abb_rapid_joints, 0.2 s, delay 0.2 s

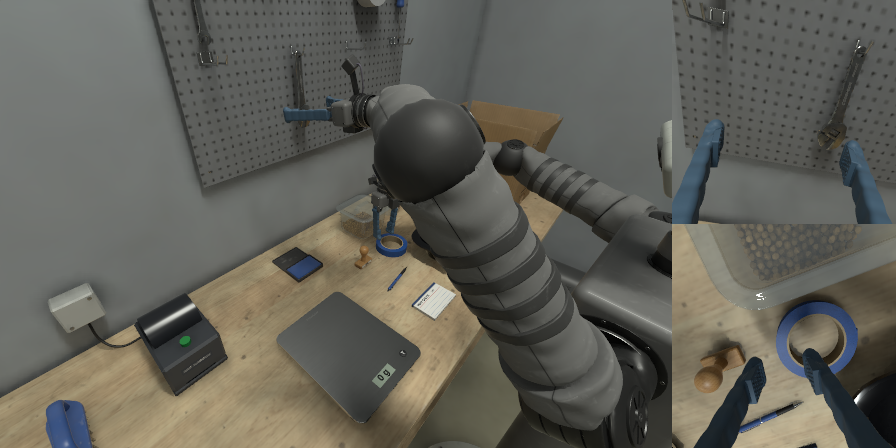R joints 101 14 -107 64 -104 99 -158, 641 -81 990, -1 0 -100, -8 -100 0, 42. L joints 148 21 -132 97 -144 64 83, 720 147 1421, 98 12 -14, 12 -99 2, 124. Camera 82 599 1612, 64 -53 -56, -64 -77 0
T_ROB_R: MoveAbsJ [101.2,14.4,-107.1,64.4,-104.0,99.2,-158.5], vmax, fine, tool0;
T_ROB_R: g_MoveTo 41.6;
T_ROB_L: MoveAbsJ [148.1,21.5,-131.5,96.7,-143.9,64.0,82.8], vmax, fine, tool0;
T_ROB_L: g_MoveTo 124.0;

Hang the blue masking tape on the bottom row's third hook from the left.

T_ROB_R: MoveAbsJ [97.4,14.6,-107.4,65.1,-105.2,94.9,-155.8], vmax, fine, tool0;
